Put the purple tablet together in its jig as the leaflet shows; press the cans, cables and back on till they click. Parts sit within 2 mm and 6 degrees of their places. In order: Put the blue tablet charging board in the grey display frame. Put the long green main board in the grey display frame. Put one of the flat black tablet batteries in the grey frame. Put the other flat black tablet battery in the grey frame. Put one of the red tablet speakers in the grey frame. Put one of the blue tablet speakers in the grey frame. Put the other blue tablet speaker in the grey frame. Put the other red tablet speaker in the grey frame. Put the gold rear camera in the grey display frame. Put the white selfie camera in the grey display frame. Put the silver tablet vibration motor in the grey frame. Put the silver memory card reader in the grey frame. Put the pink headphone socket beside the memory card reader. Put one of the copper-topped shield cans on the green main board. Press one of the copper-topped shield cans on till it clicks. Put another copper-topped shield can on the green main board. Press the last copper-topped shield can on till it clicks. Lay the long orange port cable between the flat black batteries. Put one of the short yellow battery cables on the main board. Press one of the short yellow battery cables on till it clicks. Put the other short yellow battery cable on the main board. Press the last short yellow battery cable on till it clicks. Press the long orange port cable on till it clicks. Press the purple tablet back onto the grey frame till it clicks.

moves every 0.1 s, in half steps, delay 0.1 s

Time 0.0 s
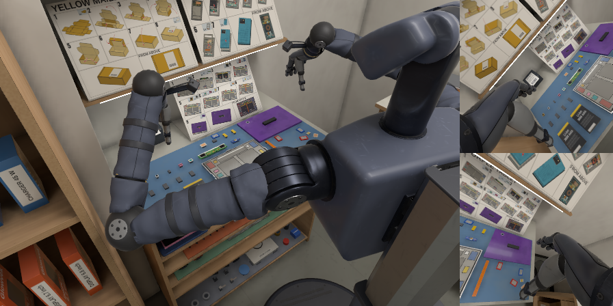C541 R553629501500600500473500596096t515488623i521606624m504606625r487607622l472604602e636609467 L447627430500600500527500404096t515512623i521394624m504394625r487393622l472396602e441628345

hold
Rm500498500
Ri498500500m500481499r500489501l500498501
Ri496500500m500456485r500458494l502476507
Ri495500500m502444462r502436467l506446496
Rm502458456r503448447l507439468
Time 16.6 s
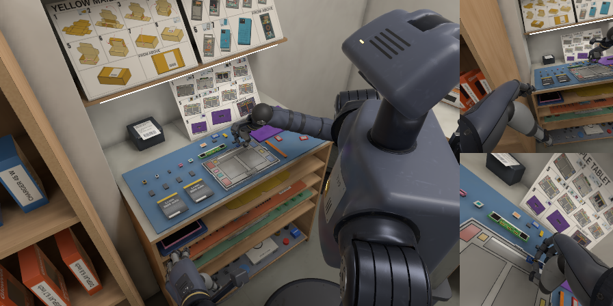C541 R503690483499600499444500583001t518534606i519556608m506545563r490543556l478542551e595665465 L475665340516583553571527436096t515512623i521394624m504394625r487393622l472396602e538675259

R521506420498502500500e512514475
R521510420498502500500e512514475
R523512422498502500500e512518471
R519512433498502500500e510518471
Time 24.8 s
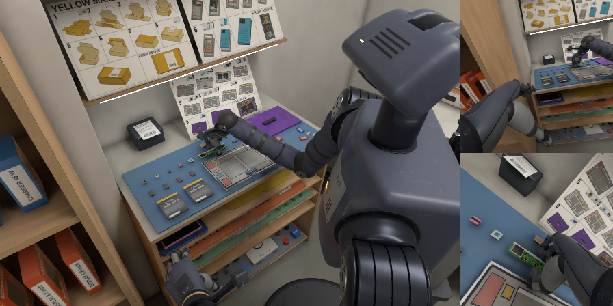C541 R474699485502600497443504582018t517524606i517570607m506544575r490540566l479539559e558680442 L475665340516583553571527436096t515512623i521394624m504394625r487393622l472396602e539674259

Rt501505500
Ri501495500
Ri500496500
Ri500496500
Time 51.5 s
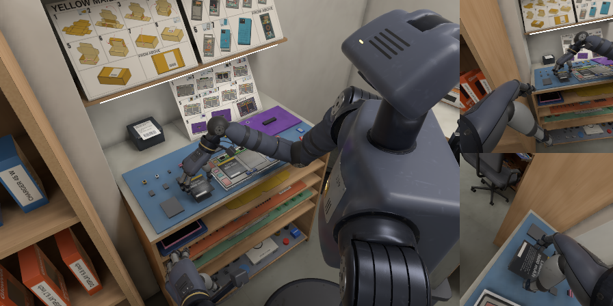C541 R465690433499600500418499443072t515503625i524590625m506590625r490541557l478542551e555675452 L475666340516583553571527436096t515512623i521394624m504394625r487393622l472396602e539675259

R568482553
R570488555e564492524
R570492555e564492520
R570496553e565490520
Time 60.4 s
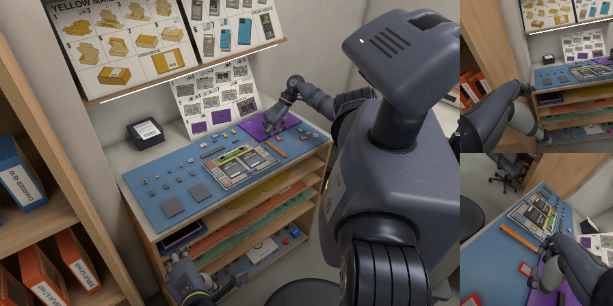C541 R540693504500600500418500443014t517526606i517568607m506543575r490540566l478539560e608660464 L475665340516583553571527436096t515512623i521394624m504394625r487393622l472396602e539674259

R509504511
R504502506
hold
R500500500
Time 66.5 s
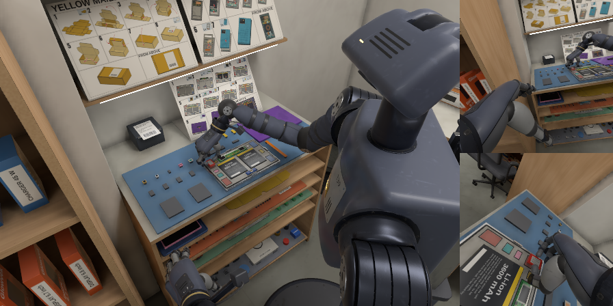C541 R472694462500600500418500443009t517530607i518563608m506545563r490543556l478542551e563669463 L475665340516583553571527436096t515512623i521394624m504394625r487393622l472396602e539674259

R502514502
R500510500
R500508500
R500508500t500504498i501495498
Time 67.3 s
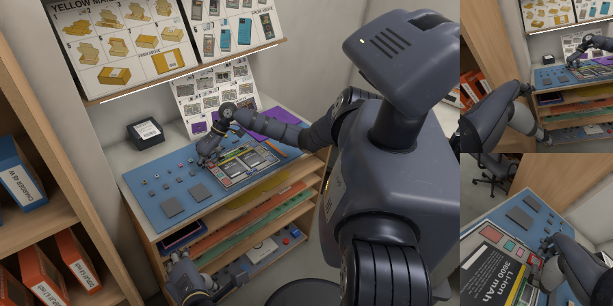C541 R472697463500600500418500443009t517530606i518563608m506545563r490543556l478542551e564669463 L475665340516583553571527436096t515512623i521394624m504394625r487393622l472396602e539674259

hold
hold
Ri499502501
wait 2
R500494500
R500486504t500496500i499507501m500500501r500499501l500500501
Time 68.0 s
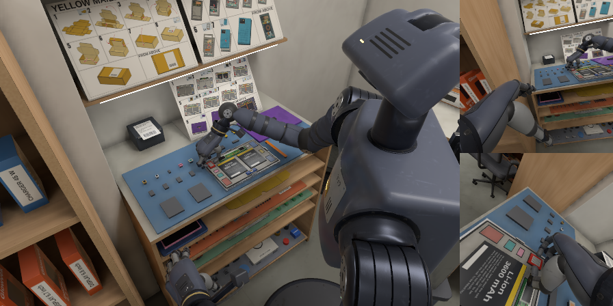C541 R473697462500600500418500443013t517527607i517566608m506545563r490543556l478542551e564669463 L475665340516583553571527436096t515512623i521394624m504394625r487393622l472396602e539674259

R500478528t499492501i499509500m500499505r500498504l500498504
R502476554i499507499m500500506l500499503
R503480572t499497499i500503499m500500506r500499507l501498505
R504486580t500500499m500500506r500499505l500500503
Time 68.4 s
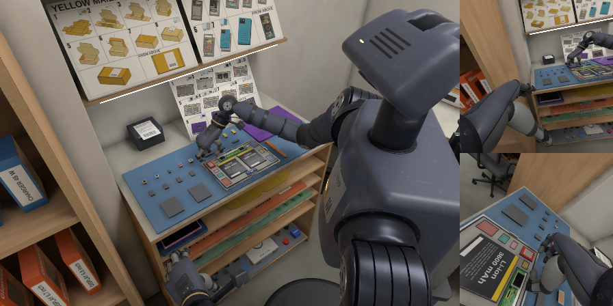C541 R473692473500600500418500443025t517520607i516574608m506545569r490541560l478540555e563665467 L475665340516583553571527436096t515512623i521394624m504394625r487393622l472396602e539674259

R502490582m500499505r500499504l500500503
R504494582r500500502l500500502
R504498582r500500502
R504502582500500502500m500500501
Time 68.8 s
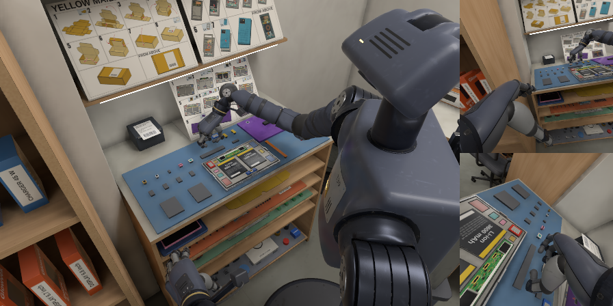C541 R473691489500600500418500443024t517520606i517574607m506544574r490540564l478540558e560660471 L475665340516583553571527436096t515512623i521394624m504394625r487393622l472396602e539674259

R504508582l501500501
R503512578
R501512568
R502510554l500499501
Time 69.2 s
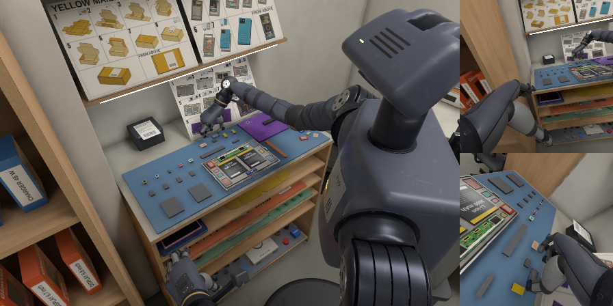C541 R474693506500600499418499443024t517520606i517574607m506544574r490540566l479540559e554653476 L475665340516583553571527436096t515512623i521394624m504394625r487393622l472396602e539674259

R502506536
R501504518
R500502506
hold
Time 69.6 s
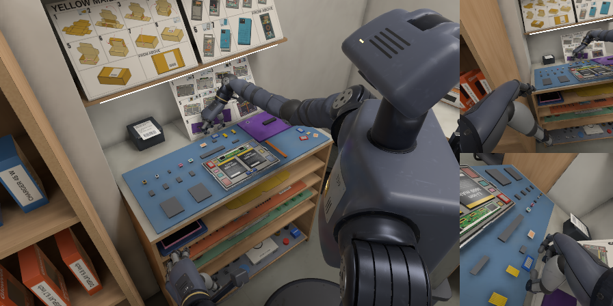C541 R474694513500600500418499443024t517520606i517574607m506544574r490540566l479539560e550649477 L475665340516583553571527436096t515512623i521394624m504394625r487393622l472396602e539674259

hold
R500500500
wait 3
R504514494500506500500
R505528490500510500500
R504528494500508500500
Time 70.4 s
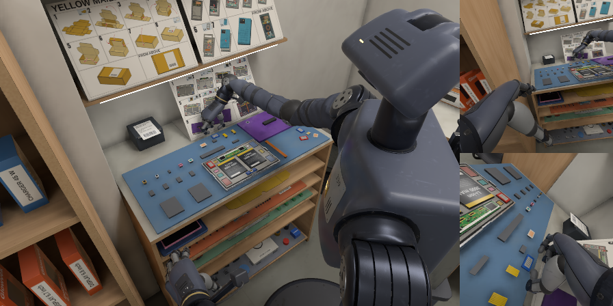C541 R474695513500600500417500444024t517520606i517574607m506544574r490540566l479539560e550650477 L475666340516583553571527436096t515512623i521394624m504394625r487393622l472396602e539674259

R502518498
R500510500
R500506500
hold
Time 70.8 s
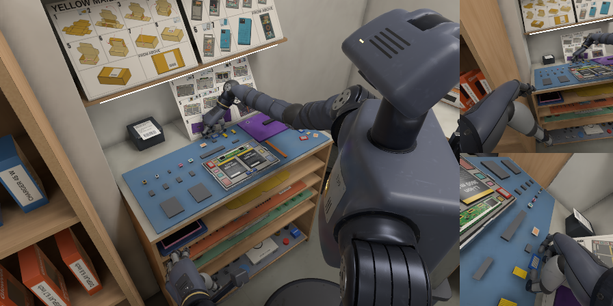C541 R474700512500600500415500447024t517520606i517574607m506544574r490540566l479539560e552652476 L475665340516583553571527436096t515512623i521394624m504394625r487393622l472396602e539674259

hold
Rt500504500i500496500
Rt500505500i500495500
hold
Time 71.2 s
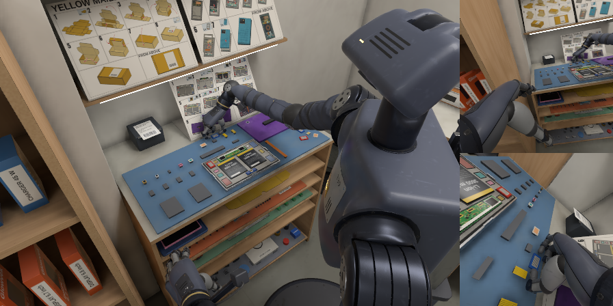C541 R475700512500600500415500447021t517522606i517572607m506544574r490540566l479539560e552652476 L475665340516583553571527436096t515512623i521394624m504394625r487393622l472396602e539674259

Ri500495500
Rt500499500i500498500
Rt500499499i500498499m500500499l500500499
Rt500502499i500497499m500500497r500500498l501501498
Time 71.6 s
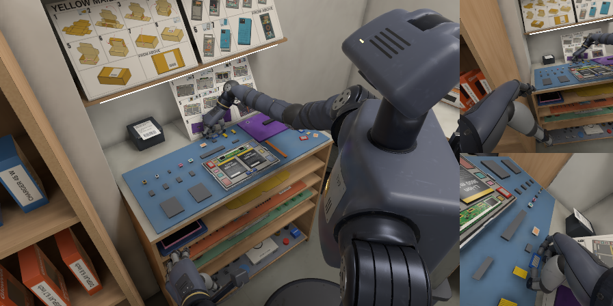C541 R475700512500600500415500447018t517524607i517569608m506544574r490540566l479539560e552652476 L475665340516583553571527436096t515512623i521394624m504394625r487393622l472396602e539674259

Rt500502499r500500497l501500497
Rt501504499i501496499m500500497l501500497
Rt500505498i501494498m500500497r500500497
Rm500500497r500500497l500500498
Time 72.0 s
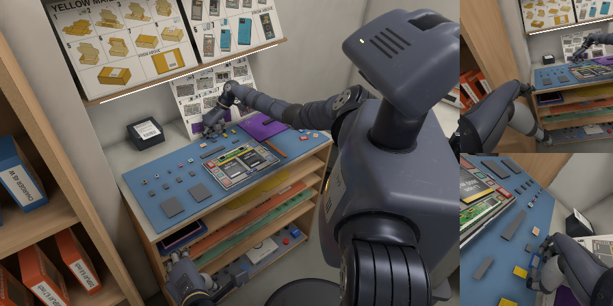C541 R475700512500600500415500447017t517524606i517569608m506544571r490540563l479539557e552652476 L475665340516583553571527436096t515512623i521394624m504394625r487393622l472396602e539674259

Rt500505498m500500497l500500498
Rm500500497r500500497l500501498
R500500500
R500492500m500500497r500501497l500501498
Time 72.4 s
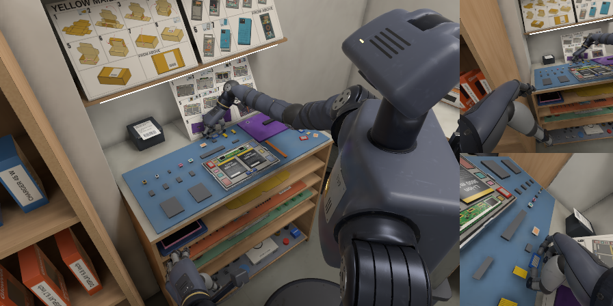C541 R475700512500600500415500447017t517524607i517569608m506544567r491540560l479540554e552652476 L475665340516583553571527436096t515512623i521394624m504394625r487393622l472396602e539674259

R500484500
R500474500
R502468500500504500500i501493498m500501498r499501499l500501498
R516472493500516500500
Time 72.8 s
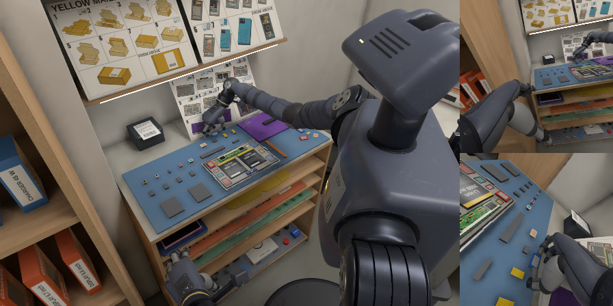C541 R474696512500600500415500448017t517524607i517569608m506544564r491541557l479540552e552651476 L475666340516583553571527436096t515512623i521394624m504394625r487393622l472396602e539674259

R531480484500532498500
R547484477500548498500r500501499e589544484
R556486474500558500500
R560490472498564502500
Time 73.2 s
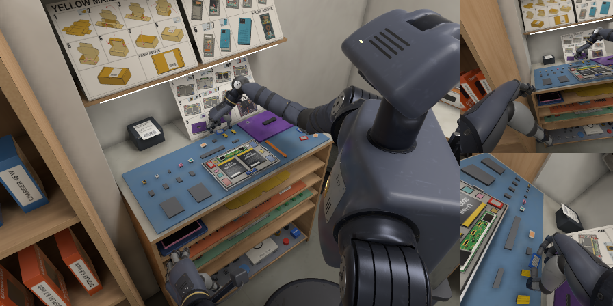C541 R482692508501600500404501473018t517524607i517568608m506545563r490542556l478541551e566657475 L475666340516583553571527436096t515512623i521394624m504394625r487393622l472396602e539675259

R560492470498564500500
R560498470498564500500e571538449
R558500470500564500500e556540442
R558504470500564498500e544540439
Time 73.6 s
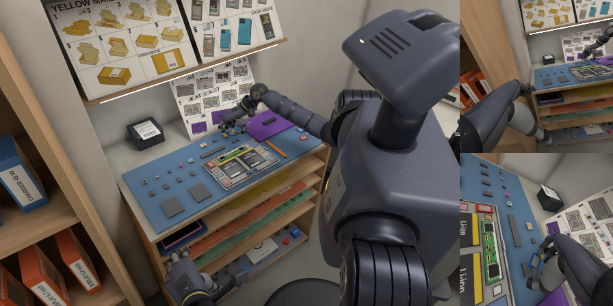C541 R496690502499600500402499522018t517524607i517568608m506545563r490542556l478541551e585666467 L475665340516583553571527436096t515512623i521394624m504394625r487393622l472396602e539674259

R558508470500564498500e534538436
R558512470498562498500e525538430
R556512472498560498500e517534431
R545512477500550498500e510526443
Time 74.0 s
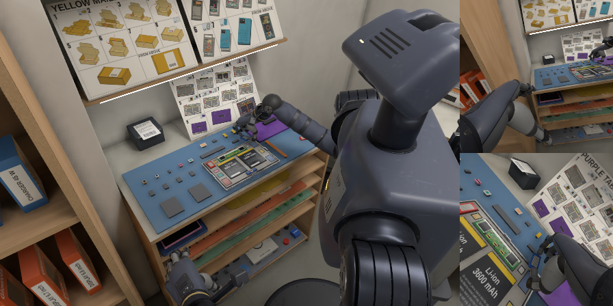C541 R511692495499600500428499569018t517524607i517568608m506545563r490542556l478541551e595676448 L475665340516583553571527436096t515512623i521394624m504394625r487393622l472396602e539674259

R531510482500536498500
R517508489500522498500
R510504495500510498500
R504504498498504498500
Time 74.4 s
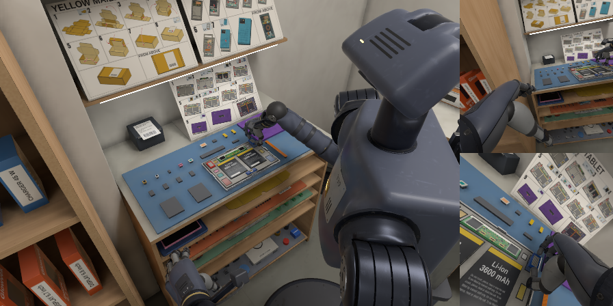C541 R515693493499600500442499581018t517524607i517568608m506545563r490542556l478541551e596679442 L475666340516583553571527436096t515512623i521394624m504394625r487393622l472396602e539674259

hold
hold
hold
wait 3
R500506500
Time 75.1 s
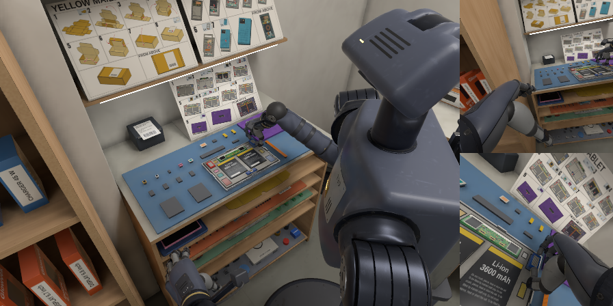C541 R516694492500600499443500582018t517524607i517568608m506545563r490542556l478541551e596679442 L475665340516583553571527436096t515512623i521394624m504394625r487393622l472396602e539674259

R502512500
R502514500
R502510500502500500500
R500508500
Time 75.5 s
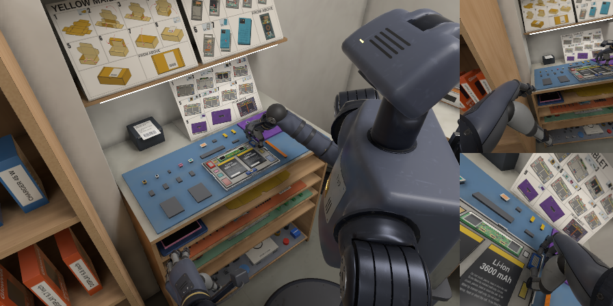C541 R516696493500600500443500582018t517524607i517568608m506545563r490542556l478541551e597679440 L475665340516583553571527436096t515512623i521394624m504394625r487393622l472396602e539674259

R500508500t499504499i501495498r500501500
R500506500t500501499i500498499
Rt500499500i500501500r500499500
Rt500498500i500502500r500499500
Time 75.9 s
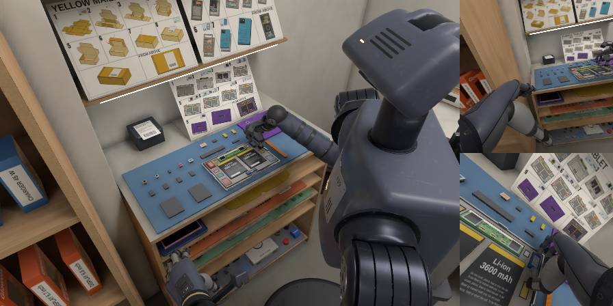C541 R516697493500600501443499582018t517524606i517569607m506545563r490543556l478541551e597679440 L475665340516583553571528436096t515512623i521394624m504394625r487393622l472396602e539674259

Rt500497500i500503500
hold
Rt500498500
hold
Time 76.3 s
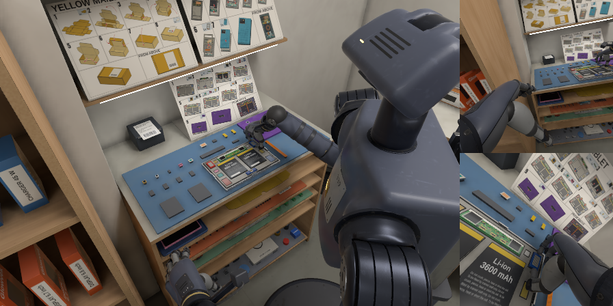C541 R516697492500600500442500582021t517522606i517571607m506545563r490542556l478541551e597679440 L475665340516583553571527436096t515512623i521394624m504394625r487393622l472396602e539674259

Rt500501500i499502501
Rt500501500
Ri499502502
R500500500
R500494500
R504486504t499498500i499504501
R523480514i500503500m500499502r500500502l500499501
R550478525i500501499m500499506r500500504l500499503
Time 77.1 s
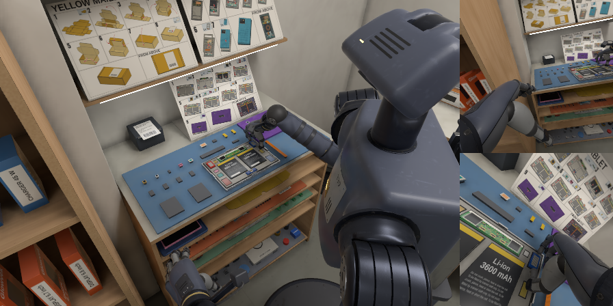C541 R517695493500600500442500582024t517521606i516574609m506545563r490542556l478541551e598679441 L475666340516583553571527436096t515512623i521394624m504394625r487393622l472396602e539674259

R575478535r500499503l501498506
R589480542i500499499m500500506r500499506
R593486546m500500506l500500503
R593492546r500499504l500500503
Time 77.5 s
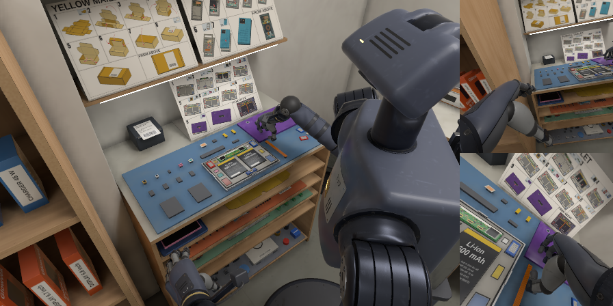C541 R531691500500600500442500582024t516520606i516574608m506544569r490541561l479539556e607675441 L475665340516583553571527436096t515512623i521394624m504394625r487393622l472396602e539674259

R595500546r500500502l500500502
R595506546r500500502
R595512546l500500501
R591516544
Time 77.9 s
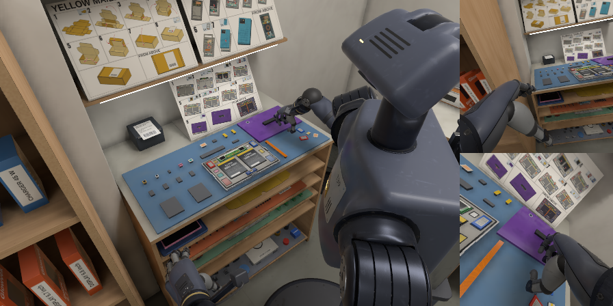C541 R552690510500600500442500582024t516520606i516574608m506544574r490540565l479539559e618670437 L475665340516583553571527436096t515512623i521394624m504394625r487393622l472396602e539674259

R573514535
R552512524
R533508516
R517504509
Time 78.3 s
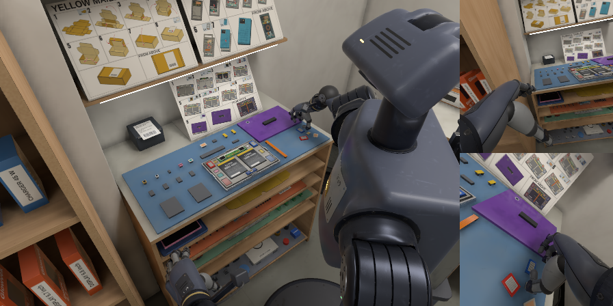C541 R569694519500600500442500582024t516520606i516574608m506544574r490540566l478539559e625666435 L475665340516583553571527436096t515512623i521394624m504394625r487393622l472396602e539674259

R506502504
hold
hold
hold
hold
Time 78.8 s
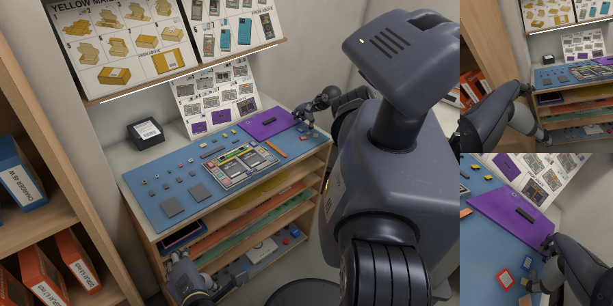C541 R570694520500600500443500582024t516520606i516574608m506544574r490540566l478539559e625666435 L475665340516583553571527436096t515512623i521394624m504394625r487393622l472396602e539674259

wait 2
R494514494500496500500
R489526491500494500500
R492526495
R498520498
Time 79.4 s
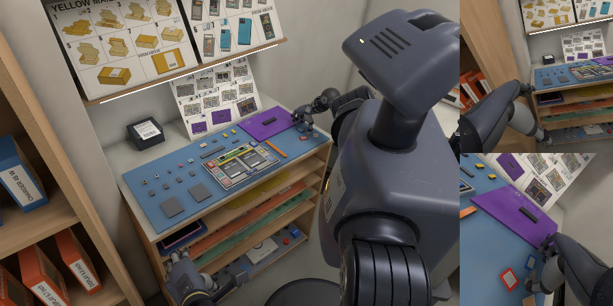C541 R569697518500600500441500580024t516520606i516574608m506544574r490540566l478539559e625667434 L475665340516583553571527436096t515512623i521394624m504394625r487393622l472396602e539674259

R500512500
R500506500
hold
R500504500498498500500
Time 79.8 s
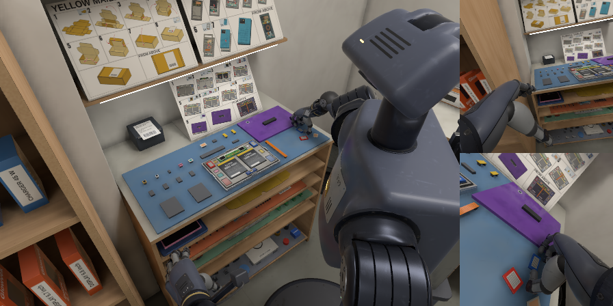C541 R569700518500600501440499580024t516520606i516574607m506544574r490540566l478539559e624668433 L475665340516583553571528436096t515512623i521394624m504394625r487393622l472396602e539674259

Rt500503500i500496500
Rt501504500i501495500
hold
Rt501504500i501495500
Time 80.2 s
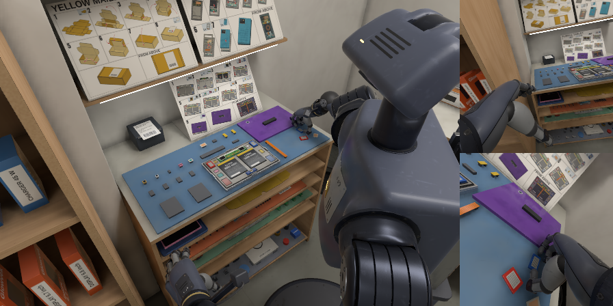C541 R569700518499600500440499580021t517522606i517571607m506544574r490540566l478539559e624668433 L475665340516583553571527436096t515512623i521394624m504394625r487393622l472396602e539674259

Rt500503500
Ri501495500
R502504498t500498500i500499500
Rt500500499i500497499
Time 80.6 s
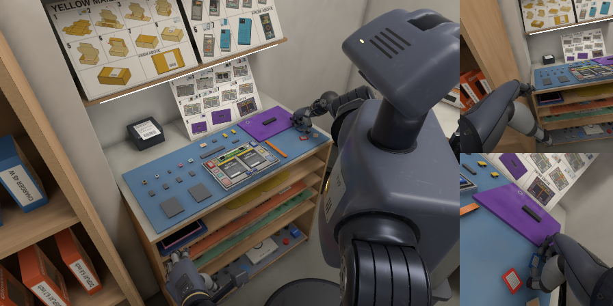C541 R568700519499600501440499580017t517525607i517569608m506544574r490540566l478539559e624668433 L475666340516583553571527436096t515512623i521394624m504394625r487393622l472396602e539674259

Rt500502499i501496499m500500497r500500497l501501498
Rt500504499i501495499
Rt500504499i501495498m500500497r500500497l501500497
Ri500496499m500500497r500500497l500500498
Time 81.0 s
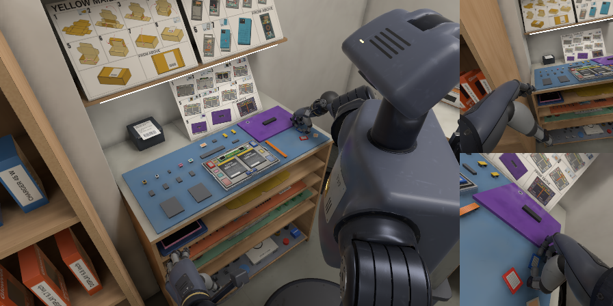C541 R569700518500600500440499580012t517527605i518565606m506544571r490540563l479540557e624668433 L475665340516583553571527436096t515512623i521394624m504394625r487393622l472396602e539674259

Rt500503500i500497500m500500497l500500498
R500500500t500503500i500497500m500500497r500500497l500500498
R500494500t500504500i500497500m500500497r500500497l500501498
R500486500t501504499i501496499m500500497l500501498
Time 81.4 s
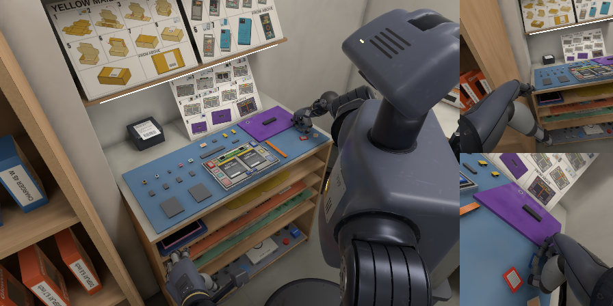C541 R569700518500600500440500580006t517531605i518561606m506544567r491540560l479540554e624667433 L475665340516583553571527436096t515512623i521394624m504394625r487393622l472396602e539674259

R500474500t501504499m500500497r500501498l500501498
R498466496i501497500m500500497r499501498l500501498
R489472489t500502502i500498503m500500509r500500508l500498507
R489486491t500502502
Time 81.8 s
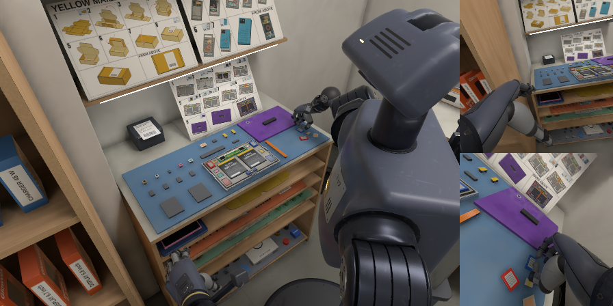C541 R568694517500600500440500580000t518535605i519557606m507543566r490541559l478541553e625666435 L475665340516583553571527436096t515512623i521394624m504394625r487393622l472396602e539674259

Rt500503502i500497502
Ri500495500
Rt499503500i500495499
Rt500498500i500501500
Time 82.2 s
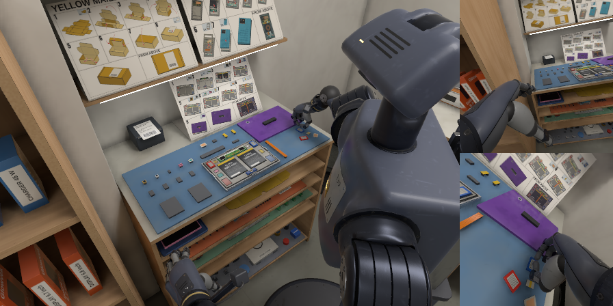C541 R567693517500600500440500580000t518537607i519554608m506544574r491540566l478539560e625666435 L475665340516583553571527436096t515512623i521394624m504394625r487393622l472396602e539674259

R502500502t499490501i498514500
R504500504t499484499i497521500
R509502507500498500500t499487500
R511502509t499490501
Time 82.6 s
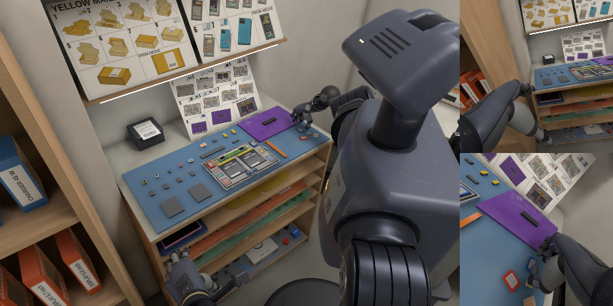C541 R568693518500600500439500579018t517524606i517571608m506544574r491540566l478539560e625666435 L475665340516583553571527436096t515512623i521394624m504394625r487393622l472396602e539674259

R509504509500498500500t500496500
R507504508
R504502504
R502502502
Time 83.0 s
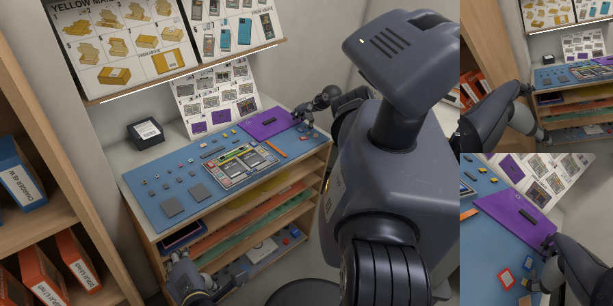C541 R570694519500600500438500579023t517521606i516574608m506544574r491540566l478539560e626665436 L475665340516583553571527436096t515512623i521394624m504394625r487393622l472396602e539674259

hold
R500500500
hold
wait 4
R496514496
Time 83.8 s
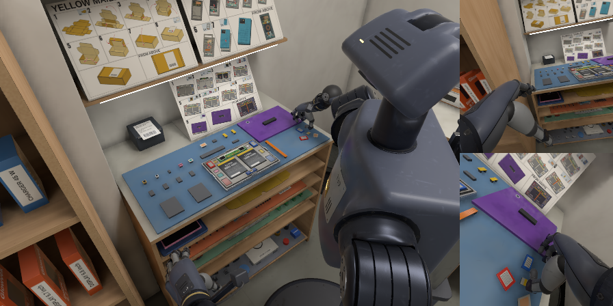C541 R570694519500600500438500579023t517521606i516574608m506544574r491540566l478539560e626665436 L475665340516583553571527436096t515512623i521394624m504394625r487393622l472396602e539674259

R491528493500498500500
R494528494
R498520498
R500510500
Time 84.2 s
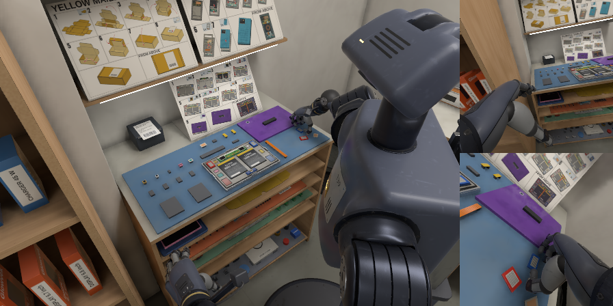C541 R569700518500600500438500578023t517521606i516574608m506544574r491540566l478539560e625667434 L475665340516583553571527436096t515512623i521394624m504394625r487393622l472396602e539674259

R500504500
R500504500
hold
Rt500505500i500495500
hold
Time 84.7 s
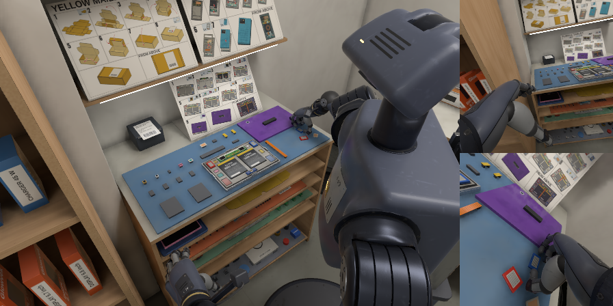C541 R569700518499600500438499578023t517521606i516574608m506544574r491540566l478539560e625667434 L475665340516583553571527436096t515512623i521394624m504394625r487393622l472396602e539674259

R500504500
Ri501495500
Rt500501500
Rt501501500i501495500
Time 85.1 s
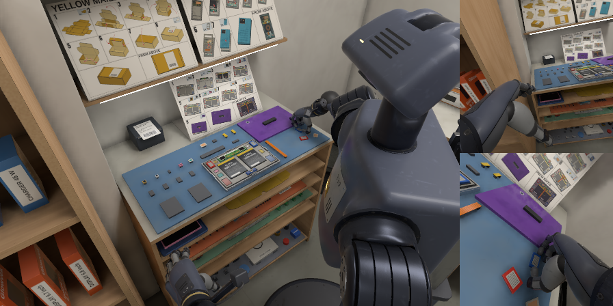C541 R568700519499600501438499578017t517525607i517570608m506544574r491540566l478539560e625667434 L475666340516583553571527436096t515512623i521394624m504394625r487393622l472396602e539674259

Rt500499499i500498499l501500499
Rt500502499i501496498m500500498r500500498l501501498
Rt500503498i501495497m500500497r500500497l501500497
Rt500504499i501495498m500500497
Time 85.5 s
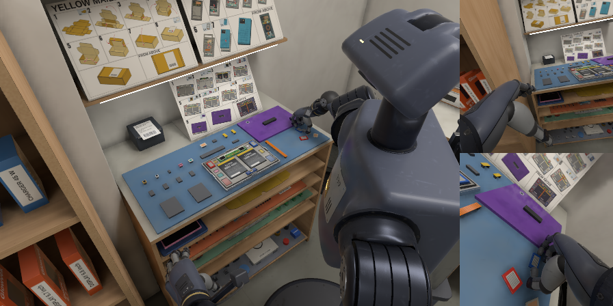C541 R568700519499600501438499578017t517525606i517570607m506544572r491541565l479539558e625667434 L475666340516583553571527436096t515512623i521394624m504394625r487393622l472396602e539674259

Rt500505499i501494499m500500497r499500497l500500497
Rm500500497r499500497
Rm500500497l501500498
Ri501493498m500500497r500500497l501501498
